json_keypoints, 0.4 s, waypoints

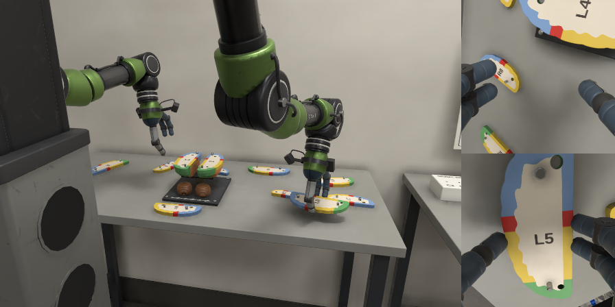R 467 -400 48, 19 -9 -98, 93 -31 21, 55, tips 0 -36 145, 12 36 147, -12 36 147. L 584 71 151, 43 -12 -90, -90 -15 -41, 72, tips 0 45 145, 12 -44 146, -12 -44 147. Base. Camera -372 -348 452, 93 20 -32, 21 -98 0
{"right": {"points": [444.6, -389.2, 165.2, 432.8, -388.8, 40.0, 502.1, -412.1, 55.7], "thumb": [0.0, -35.7, 145.1], "index": [11.5, 36.1, 146.5], "middle": [-11.5, 36.2, 146.7]}, "left": {"points": [533.1, 86.3, 258.8, 542.8, 64.7, 132.5, 625.7, 78.2, 170.1], "thumb": [0.0, 45.1, 145.2], "index": [11.5, -44.0, 146.4], "middle": [-11.5, -44.1, 146.6]}, "base": [0.0, 0.0, 0.000]}

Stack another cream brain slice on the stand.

{"right": {"points": [470.8, -262.9, 209.6, 481.9, -247.1, 87.4, 524.4, -287.5, 100.9], "thumb": [0.0, -22.4, 142.5], "index": [11.5, 24.7, 144.6], "middle": [-11.5, 24.2, 144.8]}, "left": {"points": [540.1, 154.2, 248.7, 552.6, 172.0, 121.9, 622.4, 121.2, 155.6], "thumb": [0.0, 45.7, 145.2], "index": [11.5, -44.3, 146.4], "middle": [-11.5, -44.4, 146.6]}, "base": [-0.1, -0.1, 0.000]}
